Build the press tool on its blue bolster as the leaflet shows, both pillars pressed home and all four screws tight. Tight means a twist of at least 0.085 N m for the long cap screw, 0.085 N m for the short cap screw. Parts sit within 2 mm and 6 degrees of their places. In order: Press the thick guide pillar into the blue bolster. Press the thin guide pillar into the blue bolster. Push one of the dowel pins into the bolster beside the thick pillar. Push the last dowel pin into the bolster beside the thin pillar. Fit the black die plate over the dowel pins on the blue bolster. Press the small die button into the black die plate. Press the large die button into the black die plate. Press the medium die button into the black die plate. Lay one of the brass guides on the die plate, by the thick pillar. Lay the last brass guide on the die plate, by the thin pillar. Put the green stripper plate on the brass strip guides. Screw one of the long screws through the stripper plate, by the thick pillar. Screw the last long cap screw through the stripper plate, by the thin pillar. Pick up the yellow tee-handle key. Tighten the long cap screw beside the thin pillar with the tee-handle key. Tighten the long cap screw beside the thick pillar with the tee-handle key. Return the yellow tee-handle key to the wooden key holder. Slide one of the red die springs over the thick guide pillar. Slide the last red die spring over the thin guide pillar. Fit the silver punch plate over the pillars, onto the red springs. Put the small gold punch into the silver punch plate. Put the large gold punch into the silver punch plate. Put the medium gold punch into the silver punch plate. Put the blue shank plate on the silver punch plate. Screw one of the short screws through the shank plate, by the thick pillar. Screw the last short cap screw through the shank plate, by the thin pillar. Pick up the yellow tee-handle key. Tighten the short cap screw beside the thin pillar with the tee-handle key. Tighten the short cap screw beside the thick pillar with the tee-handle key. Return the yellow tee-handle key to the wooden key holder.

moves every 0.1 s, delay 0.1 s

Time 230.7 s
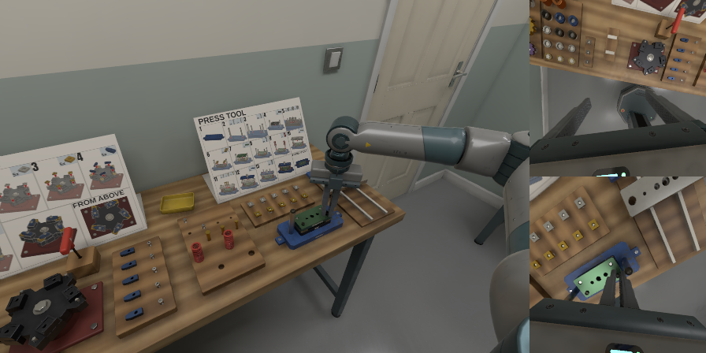C537 R544637380501600500591499459009e617562338 L371577265500600499568500573128e334543197

R500501500501569500500
R500501500501569500500
R500501500501569501500
R500501500501569500500
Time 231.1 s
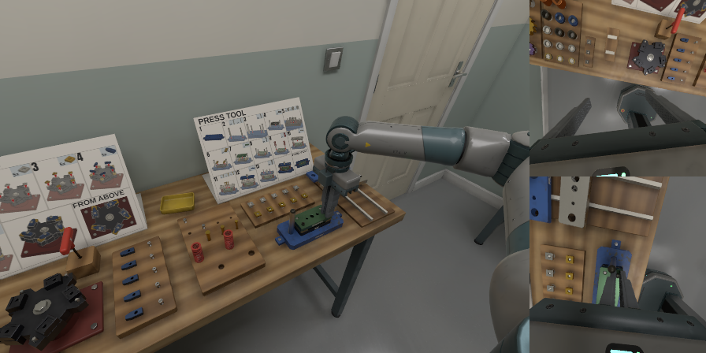C537 R544637380501600500529500404009e617562338 L371577265500600499568500573128e334543197

R500501500501569500500e500502500
R500501500501569500500
R500501500501569500500
R500501500501569500500e499499501
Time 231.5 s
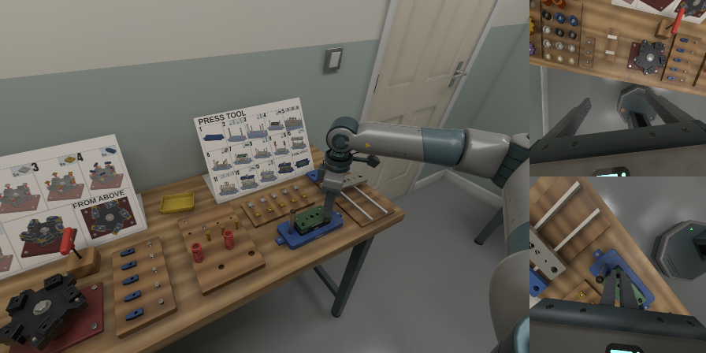C537 R544637380501600500446500416009e617564338 L371578265500600499568500573128e334543197

R500501500501569500500
R500501500501569500500
R500501500501569500500
R500501500501569500500
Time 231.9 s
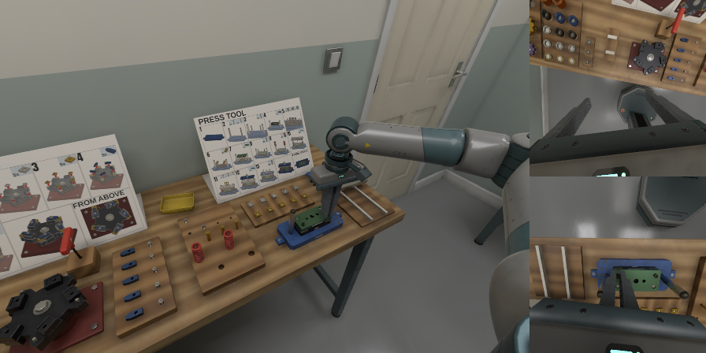C537 R544637380500600500401500486009e617563338 L371578265500600499568500573128e334543197

R500501500501569500500
R500501500501569500500e500501500
R500501500501569500500
R500501500501569500500
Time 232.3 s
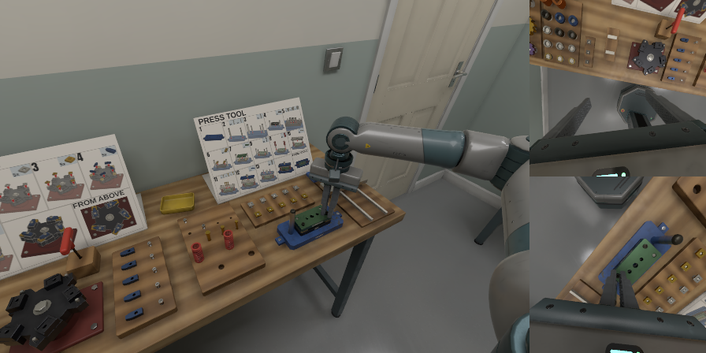C537 R544637380500600500425500566009e617564338 L371578265500600499568500573128e334543197

R500501500500569500500
R500501500500565500500e499501501
R500501500500545500500
R500501500501523500510
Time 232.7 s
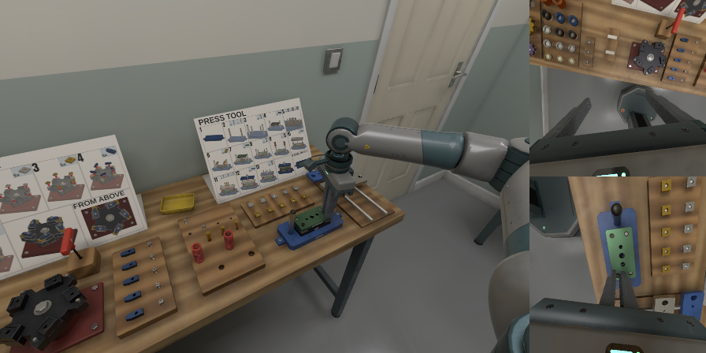C537 R544638380501600500497500600009e617565338 L371578265500600499568500573128e334543197

R500501500501507500506
hold
hold
R501500500500496501500
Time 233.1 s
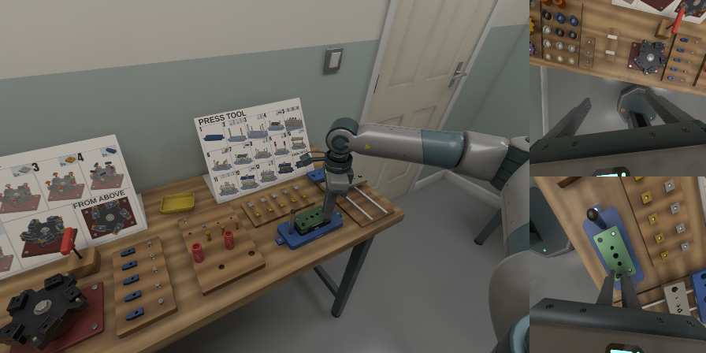C537 R544637380501600500508500600015e617565338 L371578265500600499568500573128e334543197

R501494500500476500500
R501489500500454500500
R500489499500439500500
R500493499500435500500e499497501
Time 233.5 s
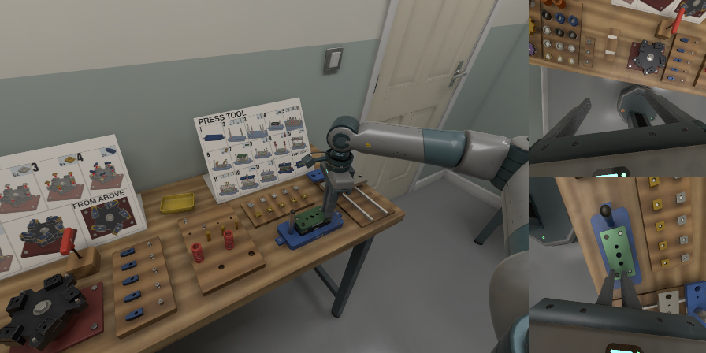C537 R544635380500600500473500596015e618564338 L371578265500600499568501573128e334543197

R501497499500434500500e499497501
R501499499500435500500
R501500499500435500500
R500499499500435500500
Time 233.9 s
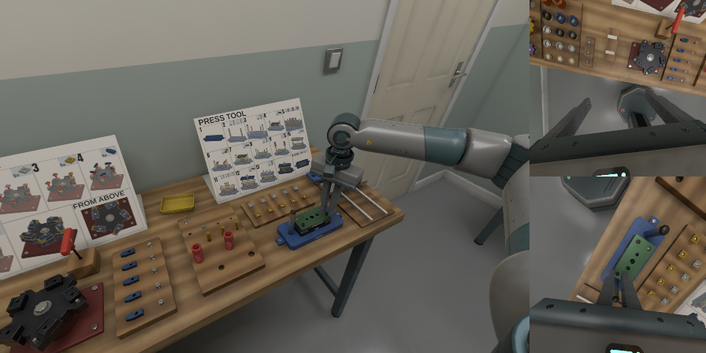C537 R544635380500600500411500545015e618564338 L371578265500600499568500573128e334543197

R500499499500434500500e498497502
R500499499500434500500
R500499499500435500500
R500499499500435500500
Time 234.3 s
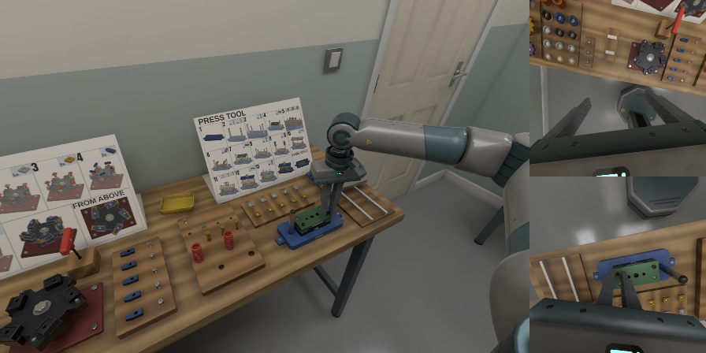C537 R544634380501600500406501465015e618562338 L371577265500600499568500573128e334543197

R500499501500435501500
R500500500499434500500e499499501
R501499499499434500500
R500499499500434500500
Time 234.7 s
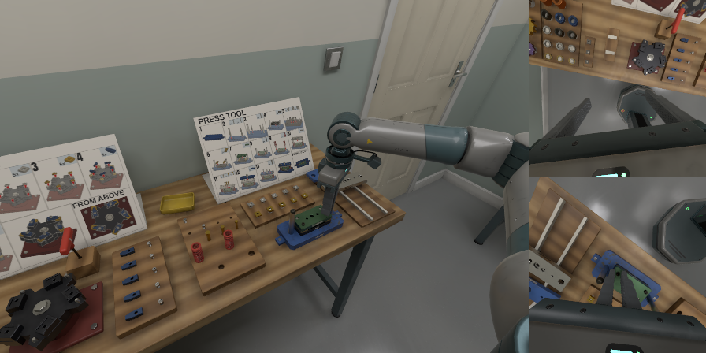C537 R544635380500600500462500408015e618562338 L371578265500600499568501573128e334543197

R500499499500435500500
R500499501500435500500e498497502
R500500500500435500500
R501499499500435500500
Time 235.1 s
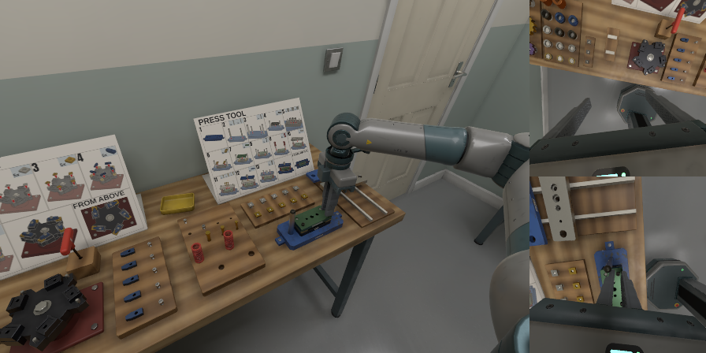C537 R544635380500600500542500409015e617562338 L371578265500600499568501573128e334543197

R501499498500434500500
R501499499500434500500
R500500499499435500500e498497502
R500505499499435500500
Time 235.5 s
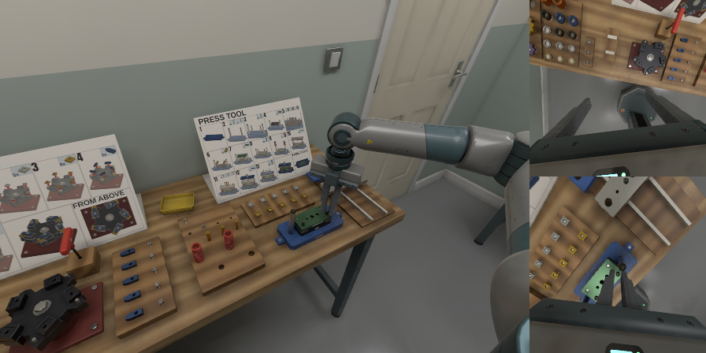C537 R544634380500600500595500469015e618562338 L371578265500600499568500573128e334543197

R500510499500435500500
R501510499500434500500
R501505499500436500500
R500501501500453500500
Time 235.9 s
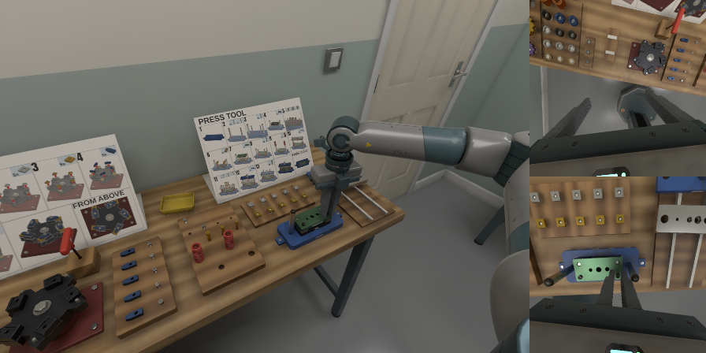C537 R544637380500600500587500548015e618562338 L371578265500600499568500573128e334543197

R500501501500475500500
hold
hold
hold
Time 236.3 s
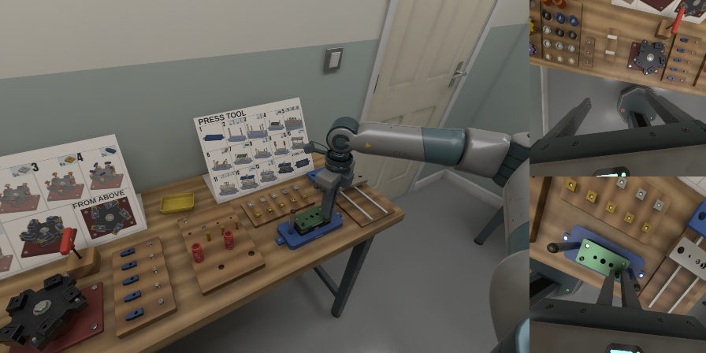C537 R544637380500600500568500574015e617563338 L371578265500600499568500573128e334543197

R500499498500501500485
R500497498500504500500
R501497499500523500500
R501497499500545500500e499498501
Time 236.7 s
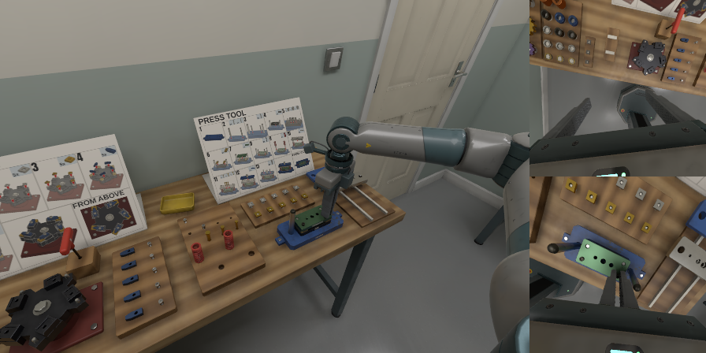C537 R544637380500600500574500567009e618563338 L371578265500600499568501573128e334543197

R501497499500560500500
R500497499500565500500
R500497499500565500500
R500497499500565500500e499499501
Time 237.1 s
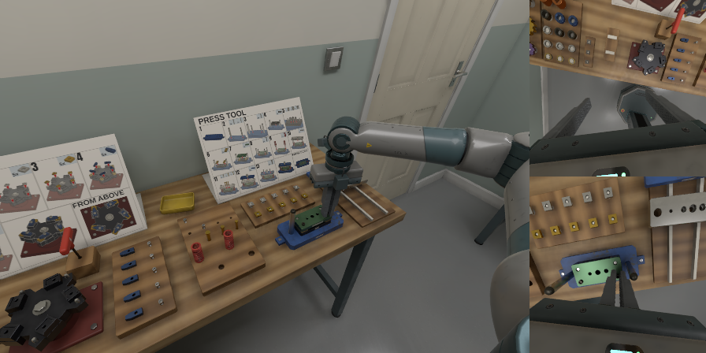C537 R544637380500600500600500496009e618563337 L371577265500600499568501573128e334543196

R500497499500565500500
R500497499500566500500
R500497499500566500500
R500497499500566500500
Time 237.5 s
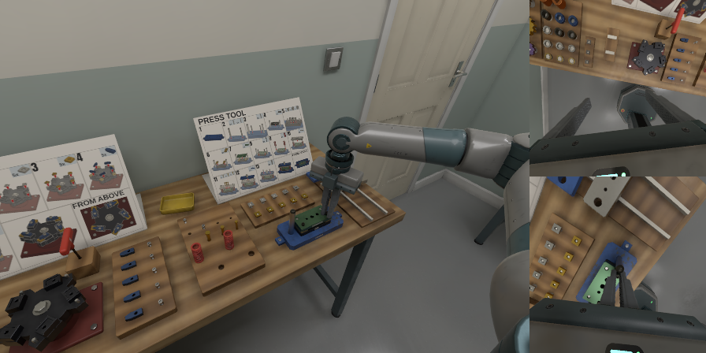C537 R544637380500600500565500424009e618563337 L371578265500600499568501573128e334543196

R500497499500565500500e499499501
R500497499500565500500
R500497499500566500500
R500497499500566500500
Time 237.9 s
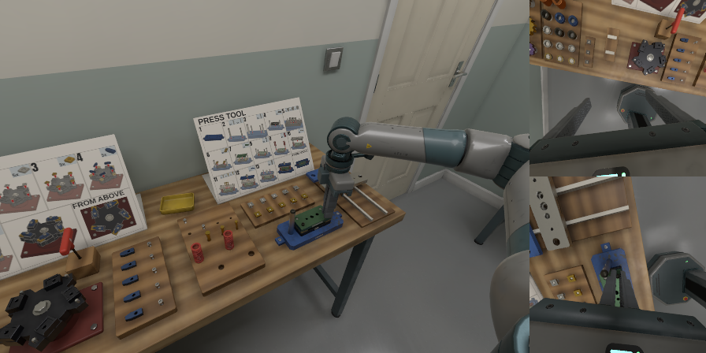C537 R544637380500600500489500401009e618563337 L371578265500600499568501573128e334543197

R500497499500566500500
R500497499500565500500e496499503
R500497500500565500500
R500497500500566500500
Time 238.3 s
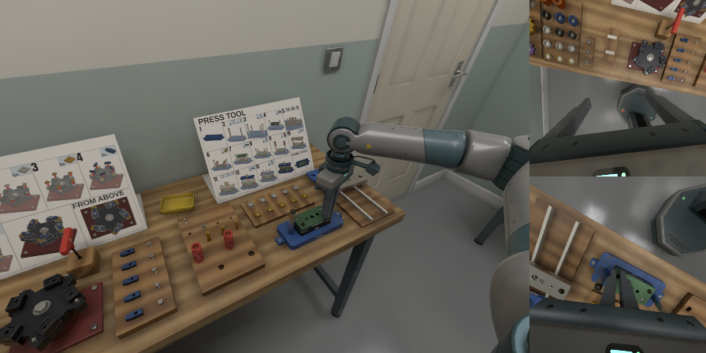C537 R544637380500600500420500441009e618563337 L371577265500600499568501573128e334543197

R500497500500566500500
R500498500500566500500
R500498500500565500500e499499501
R500498500500565499500
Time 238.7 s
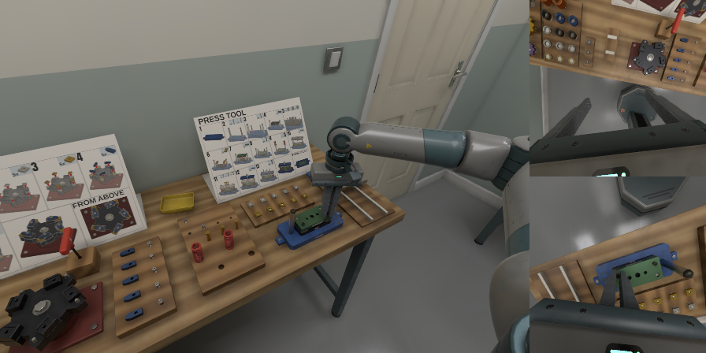C537 R544637380500600500402500519009e618564337 L371577265500600499568500573128e334543197

R500498500500566499500
R500498500501566500500
R500498500501566500500
R501498500500565500500e499499501
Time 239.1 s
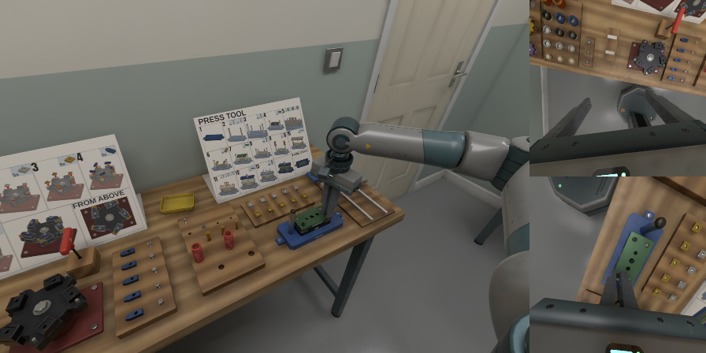C537 R544637380500600500447500585009e618565337 L371578265500600499568501573128e334543197

R501498500500565500500
R501498499500549500500
R501498499500527500510
R501498499500509500506
